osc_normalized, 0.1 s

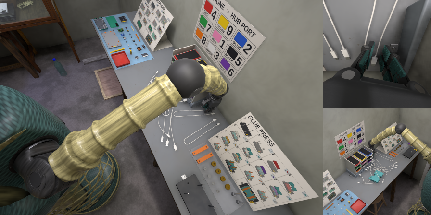R 842 -520 24, 3 -3 -100, 69 72 -1, 24. Base. Camera 191 -501 943, 44 21 -87, 59 -80 10

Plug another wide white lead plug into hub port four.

[0.001, 0.001, -0.010, 0.000, 0.000, 0.000, 0.57, 0.000, 0.000, 0.000]
